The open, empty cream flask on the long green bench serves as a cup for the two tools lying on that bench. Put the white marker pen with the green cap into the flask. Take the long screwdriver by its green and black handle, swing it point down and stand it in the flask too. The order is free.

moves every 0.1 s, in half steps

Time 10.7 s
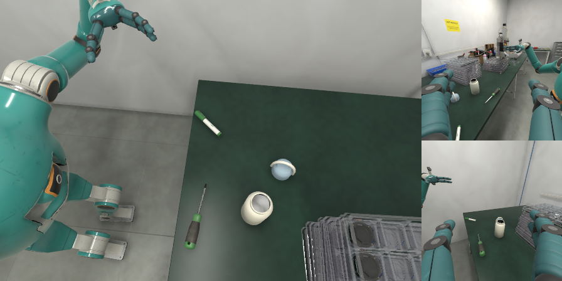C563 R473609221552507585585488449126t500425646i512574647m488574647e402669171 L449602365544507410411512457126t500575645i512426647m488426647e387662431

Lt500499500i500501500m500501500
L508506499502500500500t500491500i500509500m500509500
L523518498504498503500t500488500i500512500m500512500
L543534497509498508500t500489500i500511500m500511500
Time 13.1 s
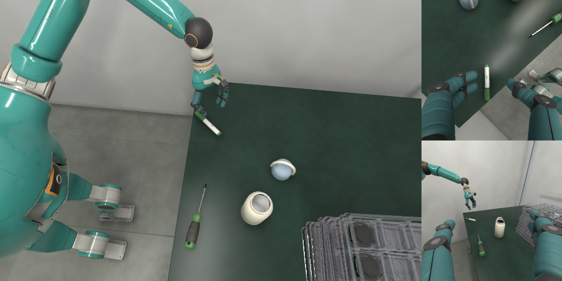C563 R473609221552507585585488449126t500425646i512574647m488574647e402668171 L504659361515597480423498437050t500534645i512467647m488467647e428581405

L525550494529494521500e569512431
L521554496527494519500e565540457
L517554495524494516500e556566481
L510550500516494513500e543572499
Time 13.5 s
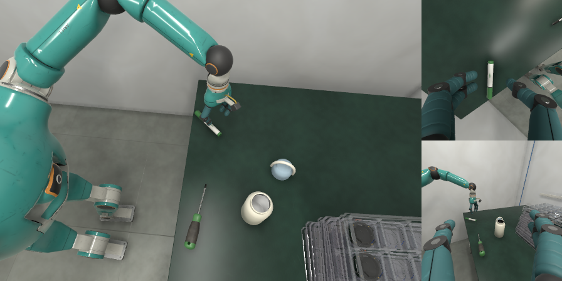C563 R473610221552507585585488449126t500425646i512574647m488574647e402669171 L507670361501600498425499433050t500534645i512467647m488467647e442589394

L506538503e521546506
L504524503e508518503
Le502504500
L500502498
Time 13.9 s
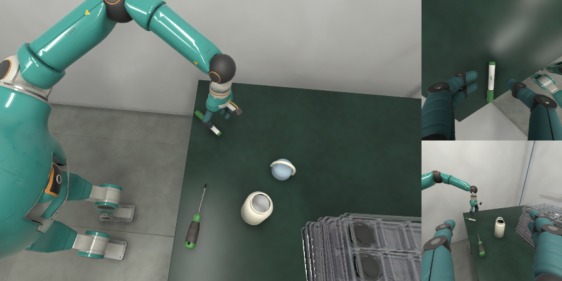C563 R473609221552507585585488449126t500425646i512574647m488574647e402668171 L508675361500600500426500433050t500534645i512467647m488467647e445595395

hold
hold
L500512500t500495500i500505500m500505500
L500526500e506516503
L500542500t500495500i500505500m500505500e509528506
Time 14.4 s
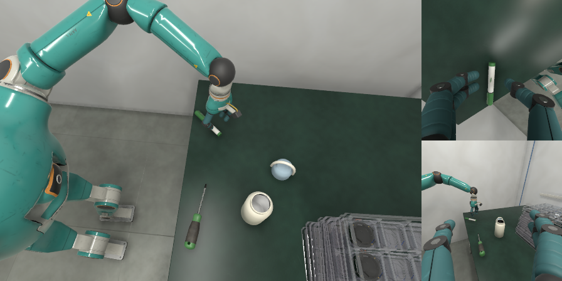C563 R473609221552507585585488449126t500425646i512574647m488574647e402669171 L508678361500600500426500433042t500530645i512471647m488471647e446596395

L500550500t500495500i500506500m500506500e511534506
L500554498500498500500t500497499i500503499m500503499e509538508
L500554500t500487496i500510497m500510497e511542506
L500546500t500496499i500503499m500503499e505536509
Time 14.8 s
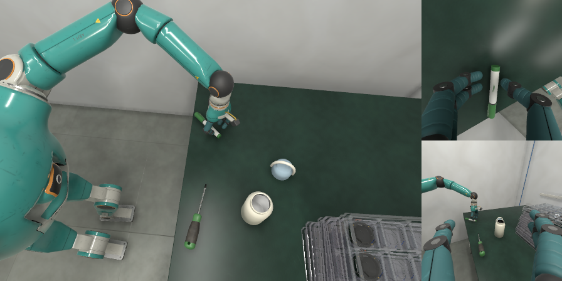C563 R473609221552507585585488449126t500425646i512574647m488574647e402668171 L508690361499600500426499432026t500521643i512478645m488478645e448604396

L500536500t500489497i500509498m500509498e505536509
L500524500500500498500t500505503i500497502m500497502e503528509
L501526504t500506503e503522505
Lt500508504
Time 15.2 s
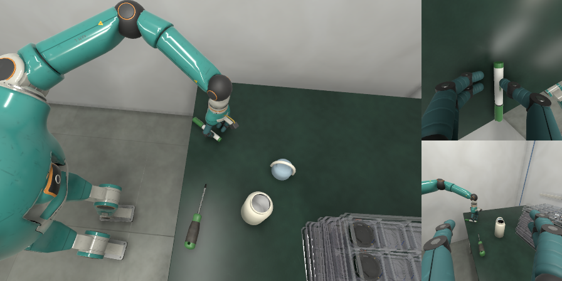C563 R472609221552507585585488449126t500425646i512574647m488574647e402668171 L508692360500600499426499433027t500522643i512478646m488478646e448610398

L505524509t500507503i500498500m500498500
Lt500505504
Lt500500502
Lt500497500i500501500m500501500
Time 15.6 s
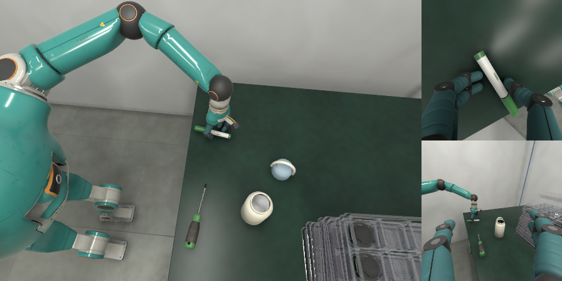C563 R473609221552507585585488449126t500425646i512574647m488574647e402669171 L508693360500600499426499432036t500530647i512476646m488477646e448610398

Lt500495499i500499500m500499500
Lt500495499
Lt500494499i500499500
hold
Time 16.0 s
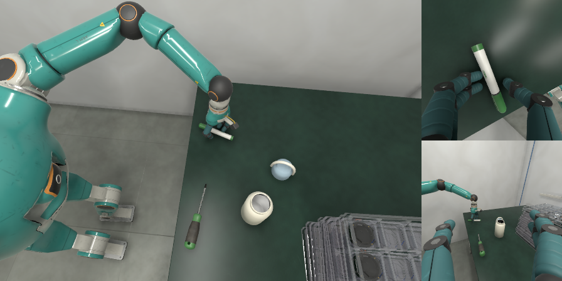C563 R472609221552507585585488449126t500425646i512574647m488574647e402668171 L508693360499600499426499432035t500529646i512476646m488476646e448610398

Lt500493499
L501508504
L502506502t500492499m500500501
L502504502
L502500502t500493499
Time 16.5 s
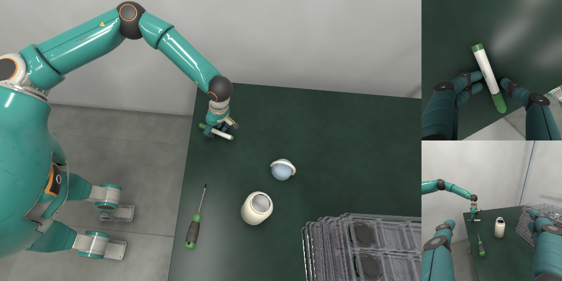C563 R473609221552507585585488449126t500425646i512574647m488574647e402668171 L508693360500600500426500432030t500523645i512476646m488477646e448610398

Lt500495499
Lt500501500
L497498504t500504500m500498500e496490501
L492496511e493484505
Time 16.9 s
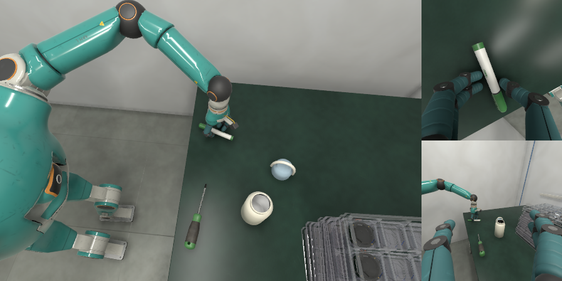C563 R473609221552507585585488449126t500425646i512574647m488574647e402668171 L507693361500600500426500432030t500523645i512476646m488476647e448609398

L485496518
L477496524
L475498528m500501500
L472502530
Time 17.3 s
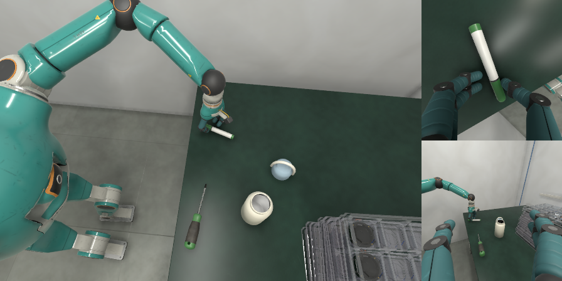C563 R473609221552507585585488449126t500425646i512574647m488574647e402669171 L503693366500600500426500432032t500525645i512476646m488476647e444607403

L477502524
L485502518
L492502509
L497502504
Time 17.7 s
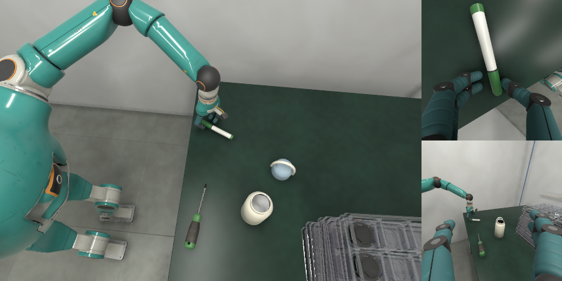C563 R473609221552507585585488449126t500425646i512574647m488574647e402669171 L500693369500600500426500432031t500525645i512476646m488476647e441606407

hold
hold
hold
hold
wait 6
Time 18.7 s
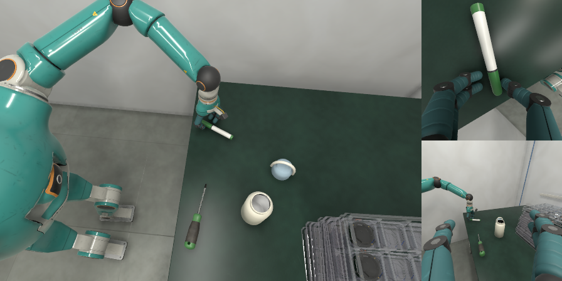C563 R473609221552507585585488449126t500425646i512574647m488574647e402669171 L500693369500600500426500432032t500525645i512476646m488476647e441606407

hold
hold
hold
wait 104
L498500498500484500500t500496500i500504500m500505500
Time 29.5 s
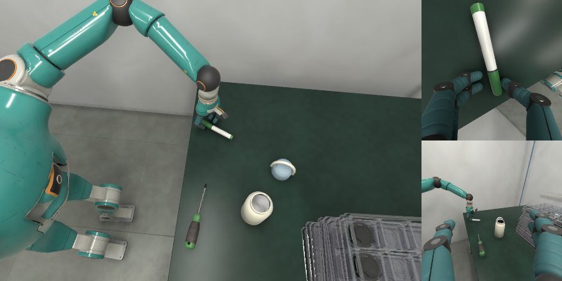C563 R473609221552507585585488449126t500425646i512574647m488574647e402669171 L500693369500600500426500432032t500525645i512476646m488476647e441606407

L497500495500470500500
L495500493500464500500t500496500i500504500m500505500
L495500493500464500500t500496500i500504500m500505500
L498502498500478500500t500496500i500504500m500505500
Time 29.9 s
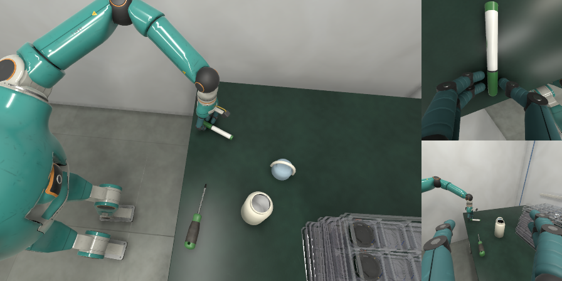C563 R473609221552507585585488449126t500425646i512574647m488574647e402669171 L499693368500600500445500416022t500520645i512480646m488482647e441605406

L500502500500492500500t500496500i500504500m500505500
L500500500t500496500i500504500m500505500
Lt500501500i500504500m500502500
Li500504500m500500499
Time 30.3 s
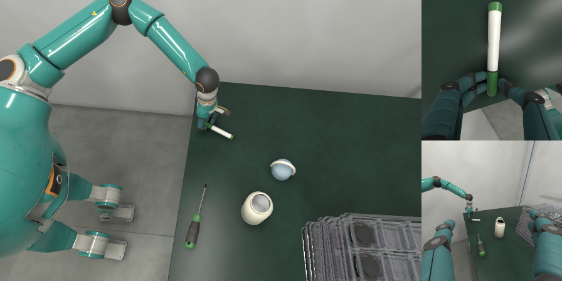C563 R473609221552507585585488449126t500425646i512574647m488574647e402669171 L499693368500600500448500414016t500517645i512484647m488485647e441605406

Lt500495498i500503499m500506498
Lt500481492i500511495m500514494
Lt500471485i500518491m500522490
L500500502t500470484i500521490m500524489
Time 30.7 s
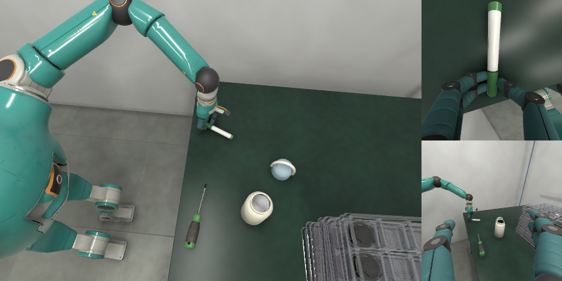C563 R473609221552507585585488449126t500425646i512574647m488574647e402669171 L499693368500600500448500415012t500515644i512486646m488487646e441605406

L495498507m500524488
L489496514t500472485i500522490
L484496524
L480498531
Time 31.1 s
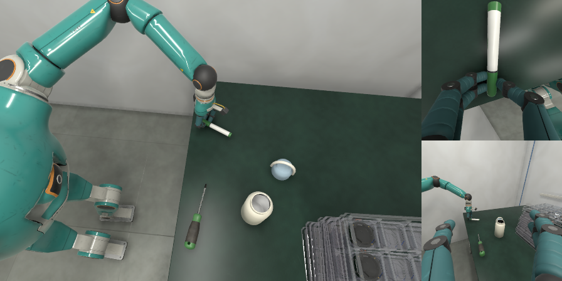C563 R473609221552507585585488449126t500425646i512574647m488574647e402669171 L497693371500600500448500415011t500515644i512486646m488487646e439605409

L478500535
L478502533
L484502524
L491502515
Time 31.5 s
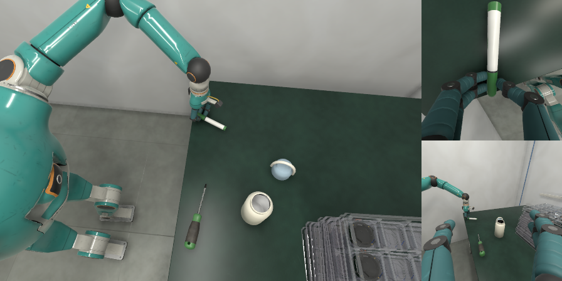C563 R473609221552507585585488449126t500425646i512574647m488574647e402669171 L492693377500600500448500415011t500515644i512486646m488487646e434604414

hold
hold
hold
Lt500485494i500511496m500513495
Lt500501500i500501500m500501500
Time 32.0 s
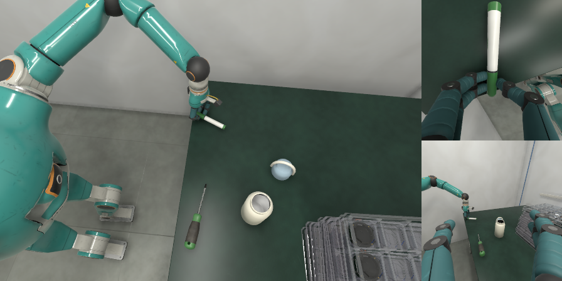C563 R473609221552507585585488449126t500425646i512574647m488574647e402669171 L492693378500600500448500415012t500515644i512486646m488487646e434604414

Lt500501500i500499500m500499500
Lt500502500i500497500m500497500
Lt500502500i500496500m500496500
Lt500507500i500493500m500491500
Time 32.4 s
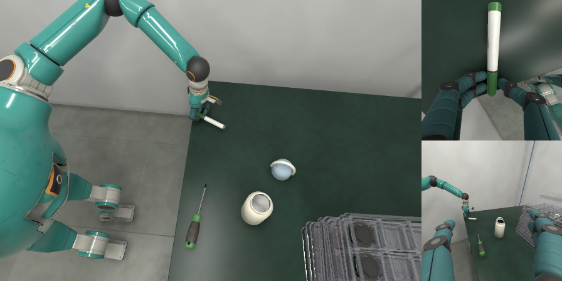C563 R473609221552507585585488449126t500425646i512574647m488574647e402669171 L492693378500600500448500415018t500518645i512483646m488483647e434604414

hold
Li500495500m500495500
Lm500498500
hold
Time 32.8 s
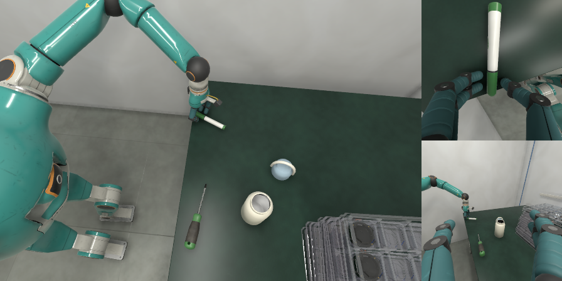C563 R473609221552507585585488449126t500425646i512574647m488574647e402669171 L492693378500600500448500415031t500524645i512477646m488477647e434604414

L505500497
L516498491
L529496483
L541496477
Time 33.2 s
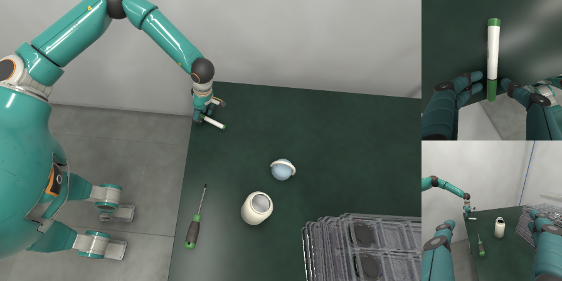C563 R473609221552507585585488449126t500425646i512574647m488574647e402669171 L495693376500600500448500415031t500524645i512476646m488476647e436604411

L546498472
L548500470500498500500
L548502472
L547502474500498500500
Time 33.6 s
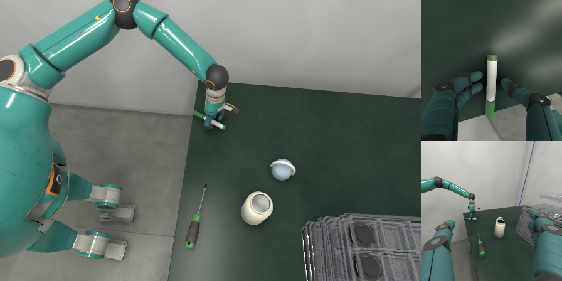C563 R473609221552507585585488449126t500425646i512574647m488574647e402669171 L507693370500600500449500414031t500524645i512476646m488476647e444606402

L538504478
L525506486e515524486
L513504494500498498500e506522499
Le502510502
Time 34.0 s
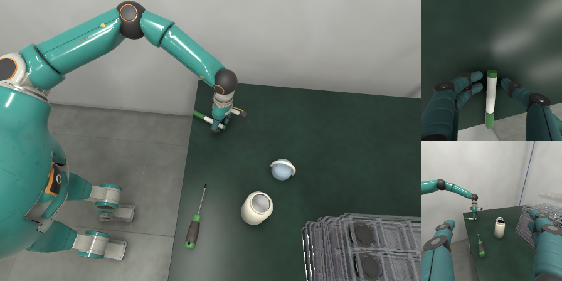C563 R473609221552507585585488449126t500425646i512574647m488574647e402668171 L512694367500600500450500413031t500524645i512477646m488477646e448610398

hold
L500502498
Lm500499500
Lt500496500i500504500m500505500
L500500500
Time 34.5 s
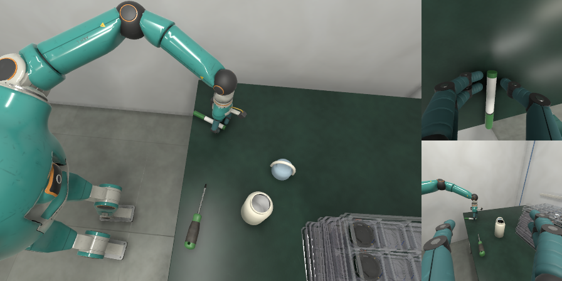C563 R473609221552507585585488449126t500425646i512574647m488574647e402669171 L512693367500600500450500413028t500523645i512478646m488477647e448610398

Li500504500
Lt500496500i500504500m500505500
Li500504500m500505500
Lt500496500i500504500m500505500
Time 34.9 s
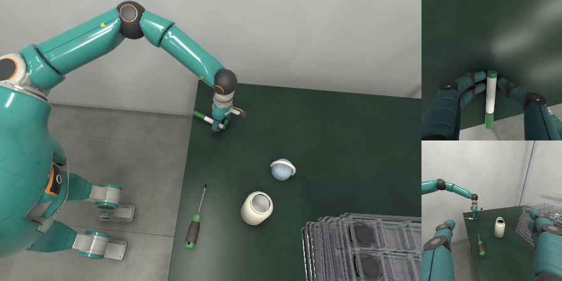C563 R473609221552507585585488449126t500425646i512574647m488574647e402669171 L512693367500600500450500413019t500518645i512483646m488483647e448610398

Lt500496500i500504500m500505500
Lt500496501i500504501m500505500
Lt500499501i500504501m500506500
Li500501500m500502500
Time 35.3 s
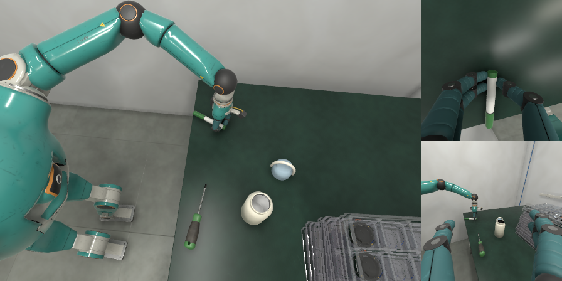C563 R473609221552507585585488449126t500425646i512574647m488574647e402668171 L512693367500600500450500413014t500516646i512485648m488485648e448610398

Lt500488495i500509496m500510496
Lt500477487i500517491m500518491
Lt500470482i500523488m500524488
hold
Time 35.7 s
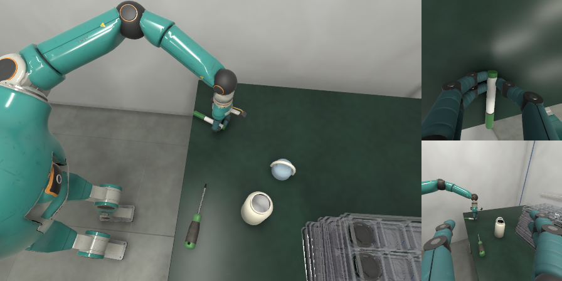C563 R473609221552507585585488449126t500425646i512574647m488574647e402669171 L512693367500600500450500413010t500514645i512487646m488487646e448610398

Li500523489
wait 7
L502494500
L500482500
L498462500496502497500
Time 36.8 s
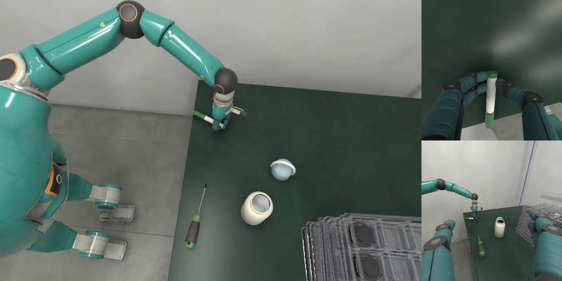C563 R473609221552507585585488449126t500425646i512574647m488574647e402669171 L512692367500600500450500413010t500514644i512487646m488487646e448609398

L494440501490504490500
L487426504485504483500
L481420505480506478500
L477428502478508476500
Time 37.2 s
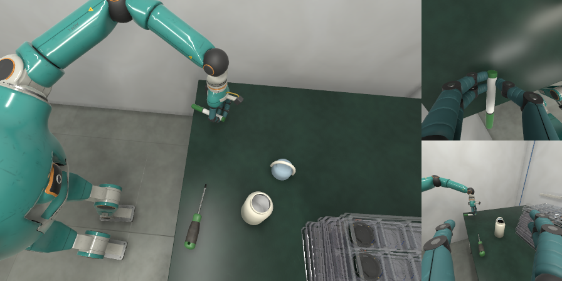C563 R473609221552507585585488449126t500425646i512574647m488574647e402669171 L509677367511599490447497415010t500514644i512487646m488487646e439603408

L477436502476508475500
L478442500476508475500
L478446500476508475500
L476450498476508473500
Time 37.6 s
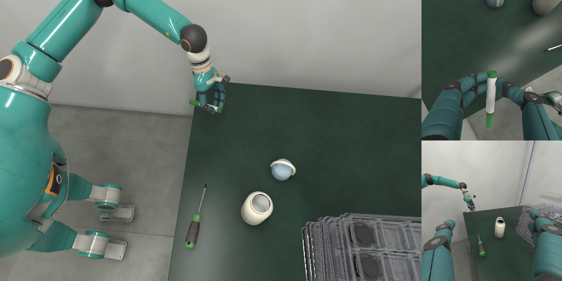C563 R473609221552507585585488449126t500425646i512574647m488574647e402669171 L505664367528592472441493420010t500514644i512487646m488487646e424601421

L478454496476506473500
L481458495476508475500
L483462491476508475500
L484464489474508475500
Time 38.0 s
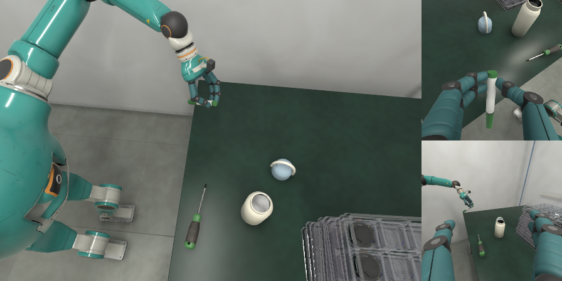C563 R473609221552507585585488449126t500425646i512574647m488574647e402669171 L501655365543578455435492424010t500514644i512487646m488487646e411603429

L484466487474508473500
L486466485476508473500
L491468482476508473500
L494468477474510473500
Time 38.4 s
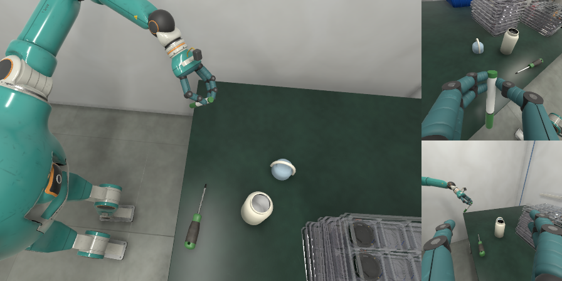C563 R473609221552507585585488449126t500425646i512574647m488574647e402669171 L498647361554559439430492430010t500514644i512487646m488487646e402606433

L497470473474510473500
L501470470476508475500
L504470464476508473500
L508474469480506478500
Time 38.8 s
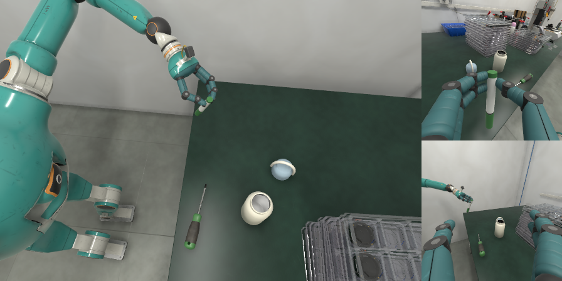C563 R473609221552507585585488449126t500425646i512574647m488574647e402668171 L499640354559535427424493436010t500514644i512487646m488487646e400609434

L508484477486504485500
L505490483492504490500
L503492484493502493500
L505492485493502493500
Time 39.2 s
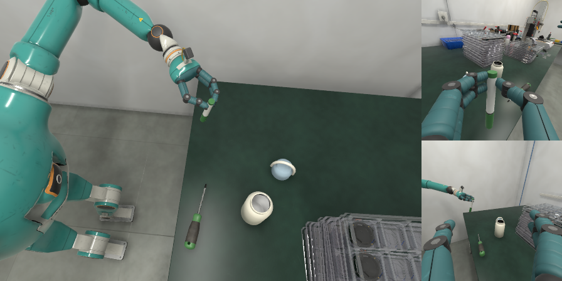C563 R473609221552507585585488449126t500425646i512574647m488574647e402668171 L500637350560524423422495438010t500514644i512487646m488487646e402610434

L506492487494502491500
L506490487494502491500
L507492483493502493500
L510492477491502492500
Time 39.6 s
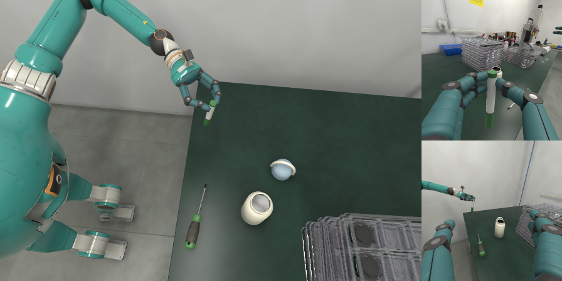C563 R473609221552507585585488449126t500425646i512574647m488574647e402668171 L501635347560517422421496439010t500514644i512487646m488487646e405614434

L513490474492502490500
L513490474492504490500
L513490474493502493500
L513490472493502493500
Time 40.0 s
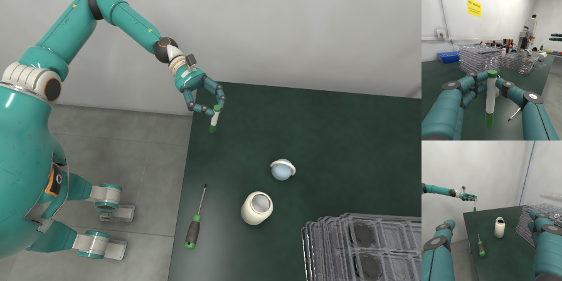C563 R473609221552507585585488449126t500425646i512574647m488574647e402668171 L504632341559509420420498440010t500514644i512487646m488487646e411623434

L519490463493502493500
L529488450491502492500e554542479
L533486441493502493500e564540473
L536486433497502495500
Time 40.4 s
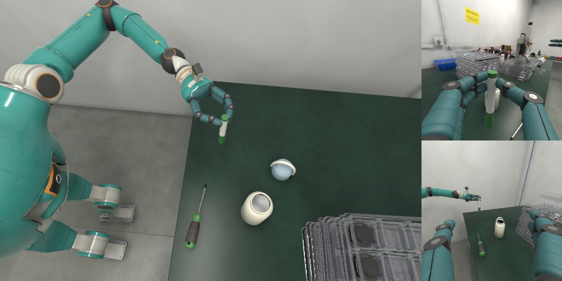C563 R473609221552507585585488449126t500425646i512574647m488574647e402668171 L509630333558502419419499442010t500514644i512487646m488487646e421631430

L538488432
L541488428
L546492423
L549494419
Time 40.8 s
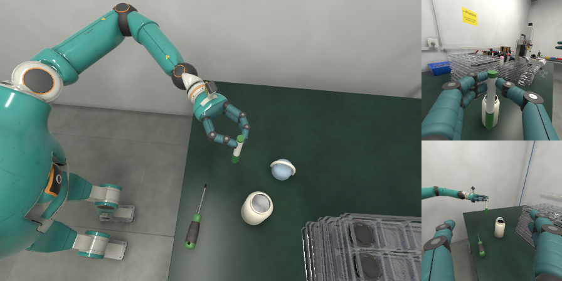C563 R473609221552507585585488449126t500425646i512574647m488574647e402668171 L517628317557500418418500443010t500514644i512487646m488487646e437627420

L551498416
L551500416
L548502423
L542504436
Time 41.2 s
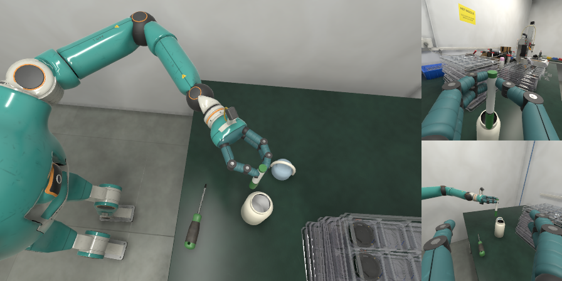C563 R473609221552507585585488449126t500425646i512574647m488574647e402668171 L529628297557500418418500443010t500514644i512487646m488487646e452624406

L528504456
L517502475
L508500491
hold
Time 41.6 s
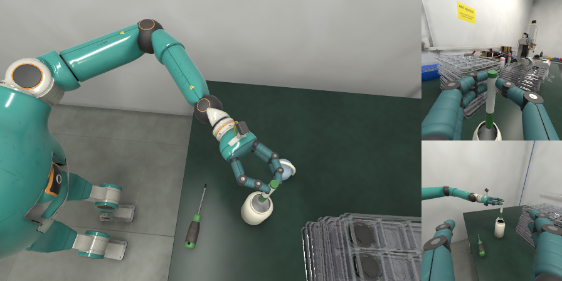C563 R473609221552507585585488449126t500425646i512574647m488574647e402668171 L534628290557500418418500443010t500514644i512487646m488487646e457624399

hold
hold
L500500500
L502506500498500500500
L504518499
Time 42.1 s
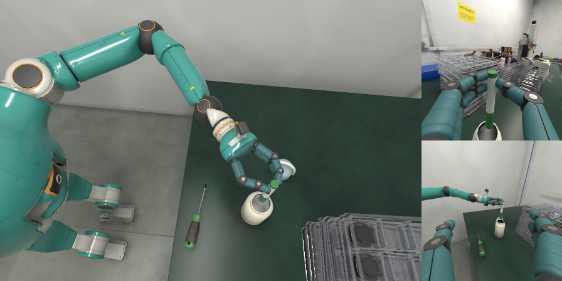C563 R473609221552507585585488449126t500425646i512574647m488574647e402668171 L534629290558500418418499442010t500514644i512487646m488487646e457625399

L504538499498500502500t500472484m500524488
L498560498497500504500
L494580499
L492584499
